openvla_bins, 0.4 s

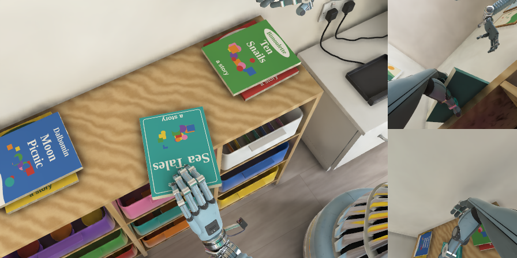R 178 -263 810, -76 64 -8, -48 -48 73, 108, tips 16 23 126, 25 155 127, 7 155 127, -11 156 122, -28 156 103. L -17 119 973, -56 -70 44, 5 50 87, 49, tips 16 -57 128, 25 -122 127, 6 -123 127, -11 -122 122, -27 -124 106. Camera 1685, -2 -46 -89

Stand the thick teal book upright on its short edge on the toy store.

128 128 128 128 128 128 255 128 128 128 128 128 128 128 128 128 128 128 128 128 128 128 124 122 131 128 128 128 90 128 125 127 128 131 128 128 133 128 128 131 128 127 131 128
